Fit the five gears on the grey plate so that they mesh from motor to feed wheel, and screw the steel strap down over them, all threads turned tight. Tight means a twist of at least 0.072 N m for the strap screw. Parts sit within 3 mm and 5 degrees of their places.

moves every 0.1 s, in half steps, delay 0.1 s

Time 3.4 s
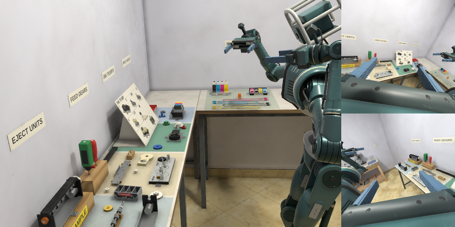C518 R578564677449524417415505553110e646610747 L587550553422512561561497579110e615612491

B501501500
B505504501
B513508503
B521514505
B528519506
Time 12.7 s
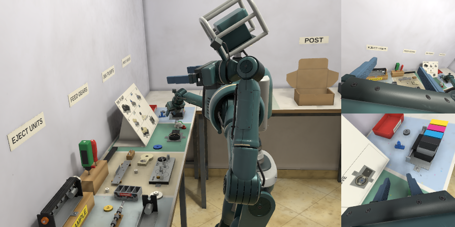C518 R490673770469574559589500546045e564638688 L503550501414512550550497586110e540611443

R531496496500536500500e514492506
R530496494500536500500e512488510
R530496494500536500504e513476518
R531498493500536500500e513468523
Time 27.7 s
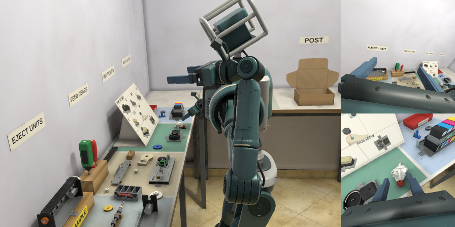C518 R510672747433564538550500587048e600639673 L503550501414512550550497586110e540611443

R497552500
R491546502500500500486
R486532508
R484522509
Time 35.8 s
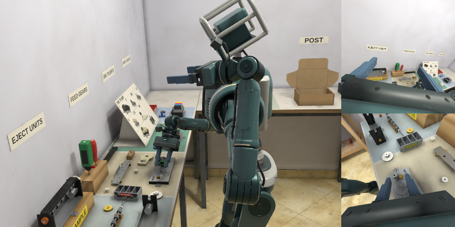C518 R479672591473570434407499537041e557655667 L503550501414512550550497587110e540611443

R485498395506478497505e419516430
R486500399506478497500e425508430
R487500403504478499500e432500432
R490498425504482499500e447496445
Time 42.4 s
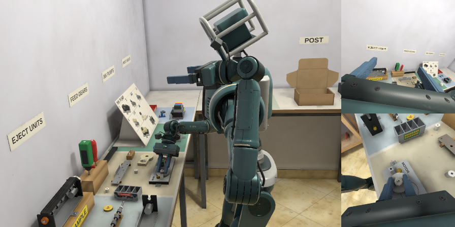C518 R480682596475574438408501538026e557655667 L503550501414512550550497586110e540611443

hold
hold
R500474500
R498450504499502501504
R496446531499510501500
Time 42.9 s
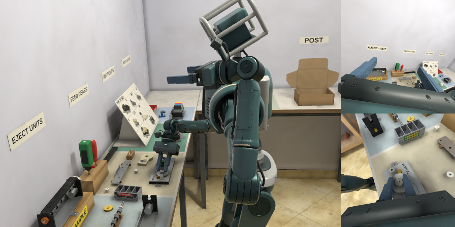C518 R480678596475574438408500538026e556655668 L503550501414512550550497586110e540611443

R492458562500516500507e517486528
R490476590500524500500
R488492608500530500507
R487500615500532500500
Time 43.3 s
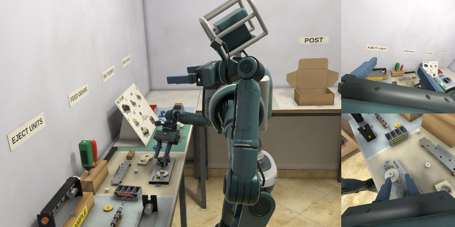C518 R478670610466574442414500551041e560652673 L503550501414512550550497586110e540611443

R485500620500532500506e550470533
R486500618501532501500e547472525
R486502618503532500507e542476519
R486502618501532499500e535478514
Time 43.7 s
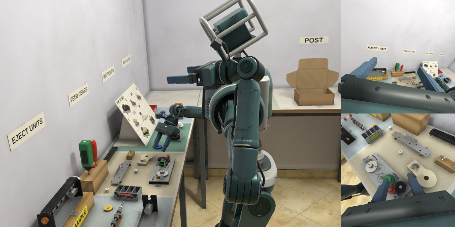C518 R475670635453574452428500569054e571645681 L503550501414512550550497586110e540611443

R488500620500532500507e529482511
R488500620500532500500e525486507
R488500617501532501506
R488500617501532501500
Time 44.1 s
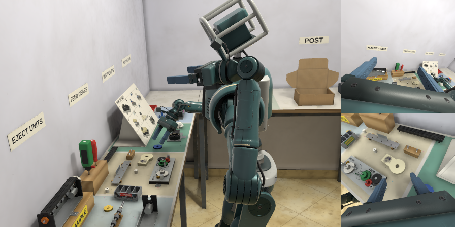C518 R472670661444574464446500584068e577641684 L503550501414512550550497586110e540611443

R490504610501530499500
R494516573501520499500
R497526535
R500520511500504500500
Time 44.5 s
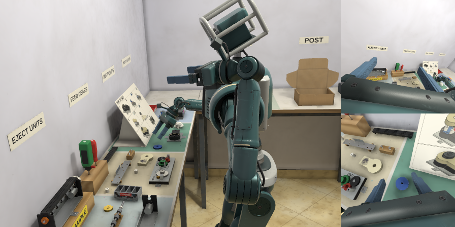C518 R471673680438575475462500592070e578639685 L503550501414512550550497586110e540611443

R499508501500502500500
hold
hold
hold
R497520497500498500496
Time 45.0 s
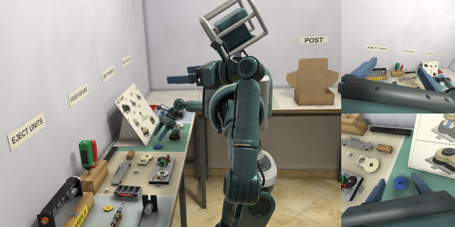C518 R470674681438575475463500593070e579640684 L503550501414512550550497586110e540611443

R495542494500498500493
R496550496
R497544497
R499538499
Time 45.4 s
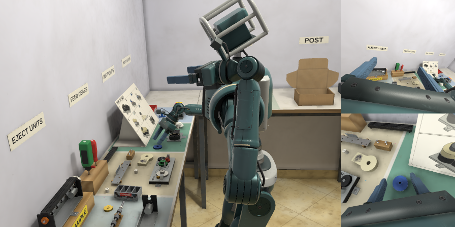C518 R470681680438575475462500592063e578642682 L503550501414512550550497586110e540611443

R500530500
R501518499
hold
R500500500
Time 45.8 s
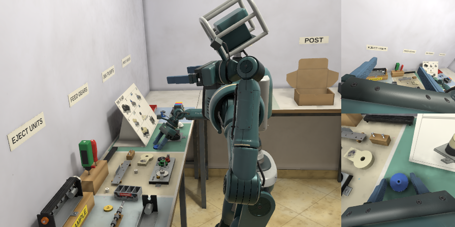C518 R469688680438574475462500593063e577644680 L503550501414512550550497586110e540611443

hold
R500500500500500500460
R500500500500500500460
R500500500500500500460
R500500500500500500460
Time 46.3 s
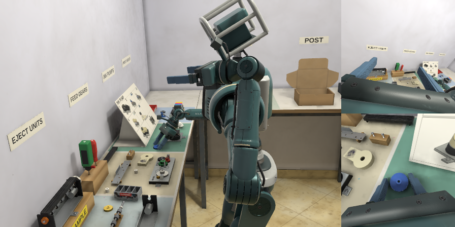C518 R469688680438574475462500593047e577644680 L503550501414512550550497586110e540611443

R500500500500500500490
R500500500500500500490
R500500500500500500490
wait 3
R500476500e501500501
R499452499
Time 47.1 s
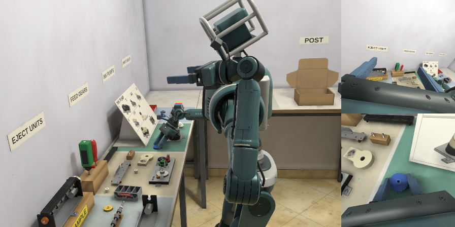C518 R470687680438575475462500593046e577644680 L503550501414512550550497586110e540611443

R499436487500494500500
R503436470500488500500
R505458444500478500500
R506482418500468500500
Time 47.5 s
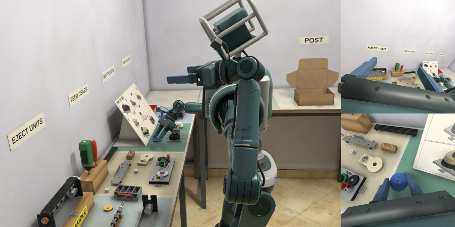C518 R470675675440574472457499590046e577641683 L503550501414512550550497586110e540611443

R507492404499462501500
R508496403499462501500
R510498404500462500500e473508497
R508496403500462500500
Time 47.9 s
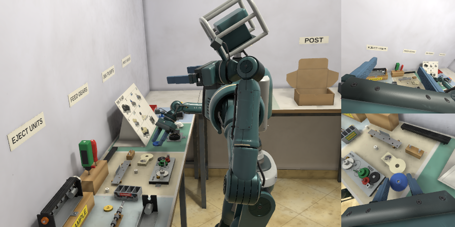C518 R472673655449574456434499575046e575640685 L503550501414512550550497587110e540611443

R510496404499462499500
R511496403499462499500
R511496406500462500500
R511496406499462501500e453520481
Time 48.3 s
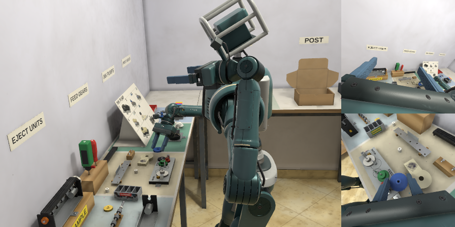C518 R474672632466575443414500551046e564643684 L503550501414512550550497587110e540611443

R511498406499462501500e449524474
R510498407500462500500e445522472
R511496411500464500500e440520471
R511498417500466500500e446518468
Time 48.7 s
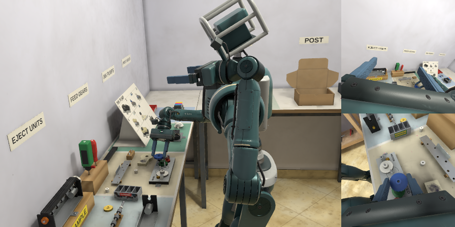C518 R476672615481574436404499528046e556647680 L503550501414512550550497587110e540611443

R508508441499476499500
R504514469499488499500
R503512489500496500500
hold
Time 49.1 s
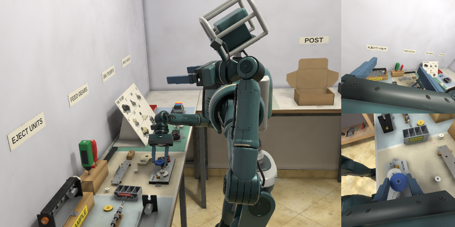C518 R478674604491574434401500514046e548650674 L503550501414512550550497587110e540611443

hold
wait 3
R499508501
R499514501
R500516500
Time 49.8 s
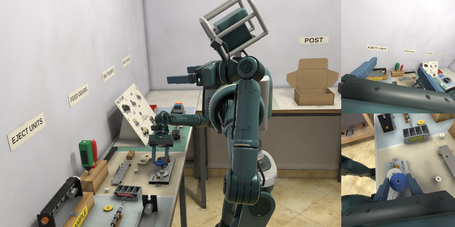C518 R478674604490575434401499514046e548650674 L503550501414512550550497586110e540611443

R500512497
R499512499
R500516500
R499526501
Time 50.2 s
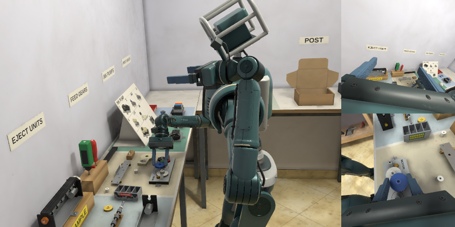C518 R478677604490574434401499514046e549650674 L503550501414512550550497586110e540611443

R500532500
R500516500
hold
hold
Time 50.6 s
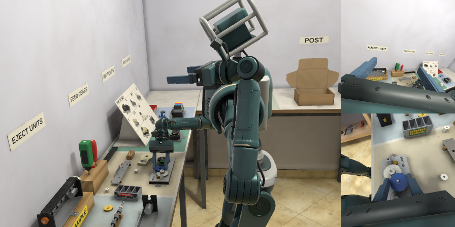C518 R478682604490574434401499514046e550651673 L503550501414512550550497586110e540611443

hold
R500502500500500500510
R500502500500500500508
hold
hold
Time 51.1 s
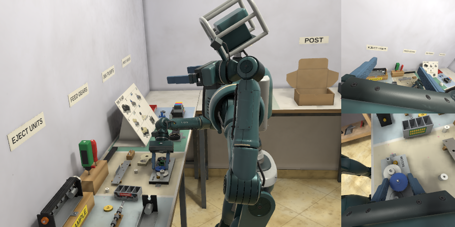C518 R478682604490574434401500514055e550651673 L503550501414512550550497586110e540611443

hold
hold
R499476501 L485518498497500497500
R501456507 L465538494496502493494
R510450529497506500500 L445558491493502490500
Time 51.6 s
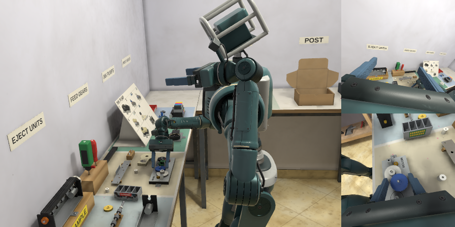C518 R478678604490574434401499514054e549651673 L501552500415514550550498586110e540613443

R522454556496512501500e546478539 L433574489491502487491
R532460579494518503500e573468547 L428580490489502485500
R536468589493520501500e587458550 L428582490488502484496
R537472594491520502500e590452545 L431582496488502484500
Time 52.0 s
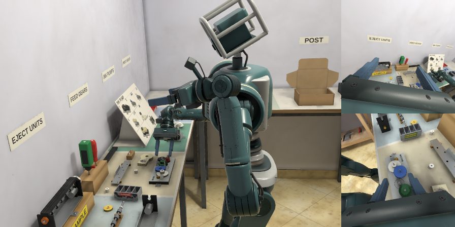C518 R483669617483572433403499524054e558646681 L486568498418526550552499585097e542624448

R536472595491520502500e593452534 L433586504489502483496
R536472595493522501500e591456519 L437586514491500484500
R537474594493522501500e586466502 L442586523488500484496
R537476594494520503500e581478488 L446588533488502484500
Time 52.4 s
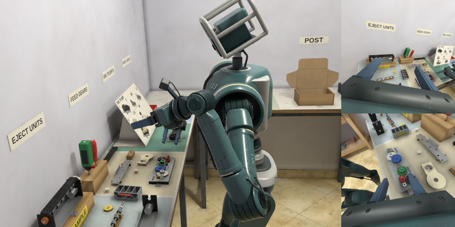C518 R491663637471568432408500539054e577636688 L473586500422539549553499585089e546630451

R536476589494518503500 L447590540488502484496
R528480572494516503500 L449592545489502483500
R519488550496510501500 L451588545489502483496e488450473
R510496526497506500500 L450588546487500482500e473430465
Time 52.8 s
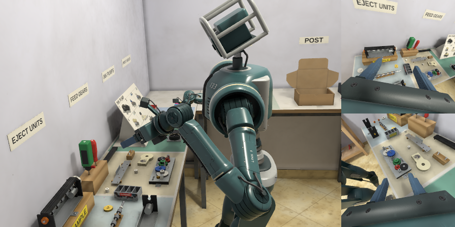C518 R497658654462564434413499550054e592632685 L462606509429553547555500583081e547627449

L453586546488502484496e457414468
L460574539491502487500e456410473
L466560528492500488500e452448489
L471552524493500490496e447510513
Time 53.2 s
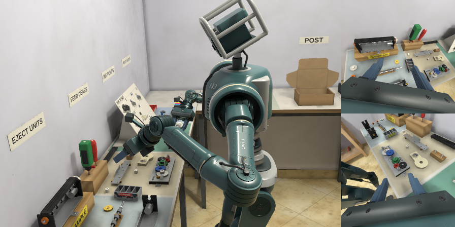C518 R498658656461564434414500551054e594632684 L453623517436564543556500583077e540610443

L465560530492500488500e439568537
L459578538489502485496e428584555
L453586546488504484500
L454590548489504483496
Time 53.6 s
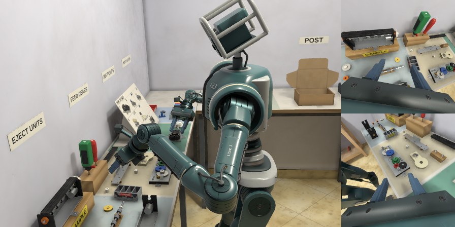C518 R498658656461564434414500551054e594632684 L444640526445574538557501582069e523624453

L456586546489502483500
L454588545488502484496
L454588545488502484500
L454588545488502484500
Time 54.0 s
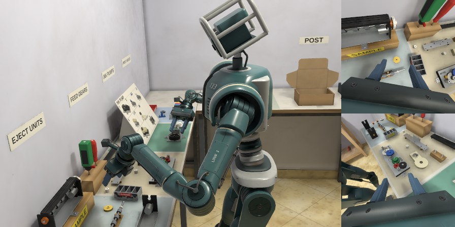C518 R498658656461564434414500551054e594632684 L435657534454582533559500581061e513632464

L462572538491502487500
L472552526493502490500
R500498500 L484530515
L494512505499500499497
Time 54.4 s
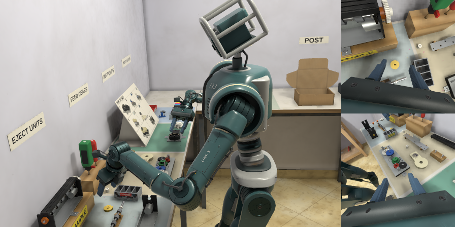C518 R498658656461564434414500551054e594632684 L428671541462588528560500580061e504636476

L500502500500500500497
hold
hold
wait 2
L496518498500498500500
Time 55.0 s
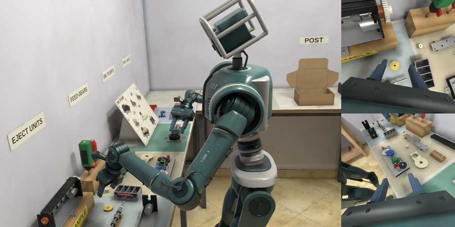C518 R498658656461564434414500551054e594632684 L428671542463588528560500580058e504637477

L493538498500498500494
L492556500
L492560500500500500497
L494552500
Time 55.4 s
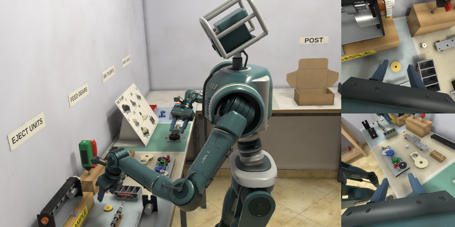C518 R498658656461564434414500551054e594632684 L427678541462588528560500580052e505638479

L497538500500498500500
L500530500
L500526500
L500516500
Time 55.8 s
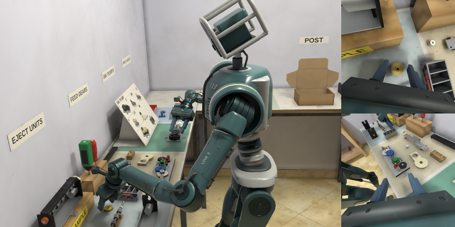C518 R498658656461564434414500551054e594632684 L426688541462588528559500581051e506641481

hold
hold
L500500500500500500460
L500500500500500500460
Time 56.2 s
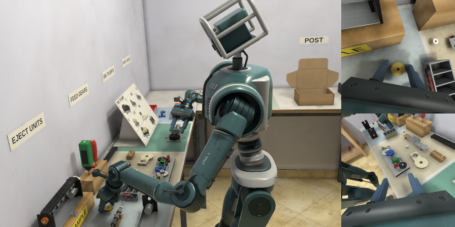C518 R498658656461564434414500551054e594632684 L426690541462588528559500580050e506641481

L500500500500500500460
L500498500500500500463
hold
hold
hold
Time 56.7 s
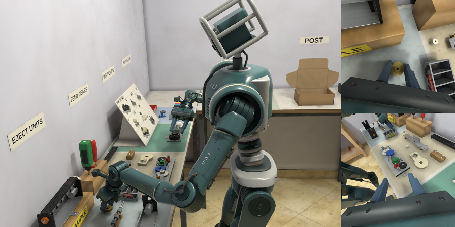C518 R498658656461564434414500551054e594632684 L426689541462588528559500580033e506641481

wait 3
L500476500
L501450501500502500500
L511434515500506500500
L527436532500512500500
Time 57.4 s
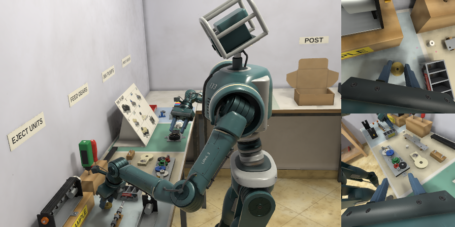C518 R498658656461564434414500551054e594632684 L426684541462588528560500580033e505640480

L544456560500520500500e495502513
L562482582500528500500
L570496594500532500500
L571496595500532500500
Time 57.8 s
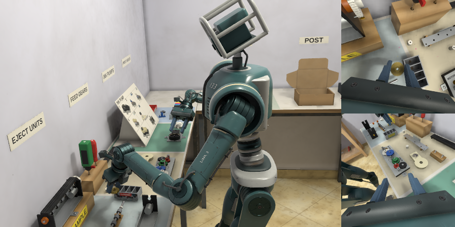C518 R498658656461564434414500551054e594632684 L435675553466588533570500571033e504640482

L570496594500532500500
L570496594500532500500
L570496594501532499500
L570494594501532499500
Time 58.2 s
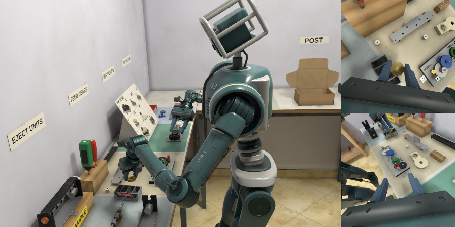C518 R498658656461564434414500551054e594632684 L449674573475588540585501553033e502642490

L572494594500534500500
L571494592500532500500
L571496592500532500500e491510568
L570496591500532500500e493508572
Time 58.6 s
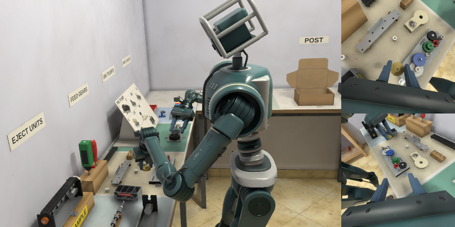C518 R498658656461564434414500551054e594632684 L466673596486588545596500529033e498644505

L570494591500532500500e494502573
L563496583501530499500
L546506559501520499500
L526516531500510500500
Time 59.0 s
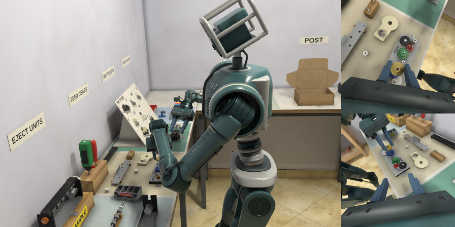C518 R498658656461564434414500551054e594632684 L479672613496588547600500509033e497644517

L511512512500504500500
hold
hold
hold
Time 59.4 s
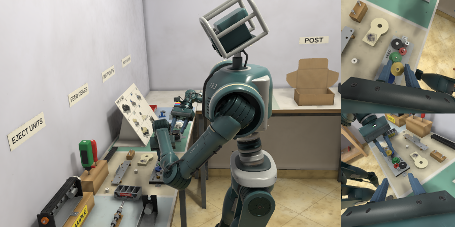C518 R498658656461564434414500551054e594632684 L482674617498588547600500504033e498645520

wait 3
L499508501
L500516503
L500518503
L500516503
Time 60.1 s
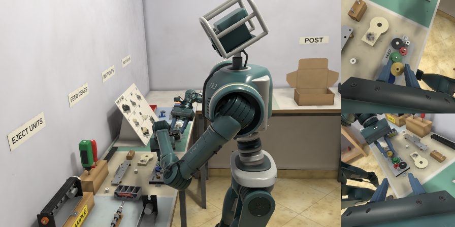C518 R498658656461564434414500551054e594632684 L482677617498588547600500504033e499645520

L499514501
L499512501
L500512500
L499518499
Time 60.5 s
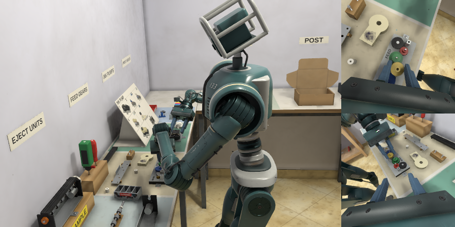C518 R498658656461564434414500551054e594632684 L482679617498588547600500504033e499646520

L497528500
L497526500
R500500500 L497516500
hold
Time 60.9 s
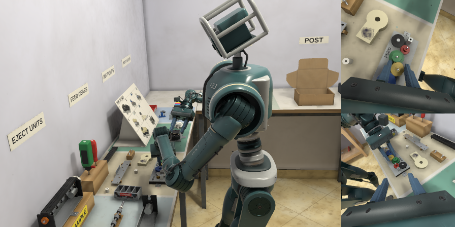C518 R498658656461564434414500551054e594632684 L482684617499588547600500503033e500647520

hold
L497502500500500500510
L497502500500500500509
hold
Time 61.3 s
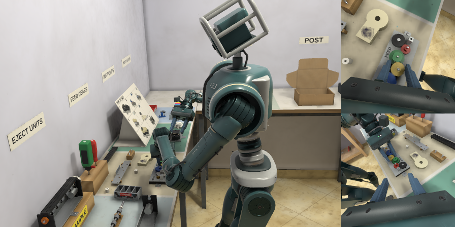C518 R498658656461564434414500551054e594632684 L482684617499588547600500503042e500647520

hold
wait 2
R478504488500496500500 L500476500
R455508471500492500497 L499454493501500501500
R430514456501488499500 L484448465507496502500
